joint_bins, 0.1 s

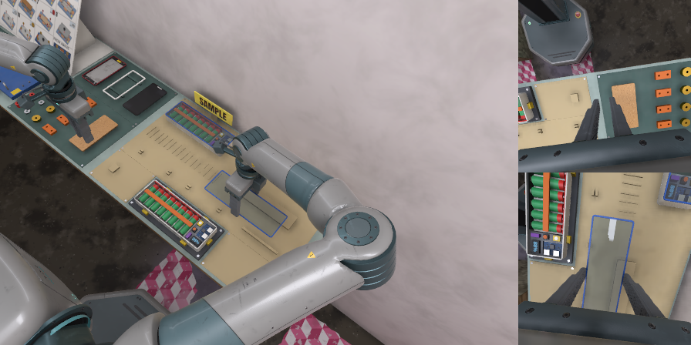R joints 106 31 -118 108 -82 67 -17, 572 -144 63, 1 0 -100, 100 -1 1, 81. L joints 111 67 -116 134 -89 80 -115, 432 337 90, 0 0 -100, 1 100 0, 22. Torso joints 683. Base. Camera 174 -385 949, 47 25 -84, 60 -80 9

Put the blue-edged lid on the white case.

129 120 129 137 125 126 145 145 128 128 128 128 128 128 128 44 128 128 128 128
